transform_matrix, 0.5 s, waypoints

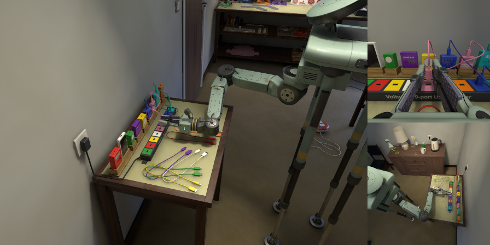R 770 317 84, 98 18 -3, 18 -98 0, 16. Base. Camera 200 1275 872, 35 -73 -58, -90 -43 0
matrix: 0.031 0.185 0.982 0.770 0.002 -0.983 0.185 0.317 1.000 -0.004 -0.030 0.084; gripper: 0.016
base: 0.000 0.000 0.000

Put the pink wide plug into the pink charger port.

matrix: 0.034 0.186 0.982 0.776 0.004 -0.983 0.186 0.319 0.999 -0.003 -0.034 0.078; gripper: 0.000
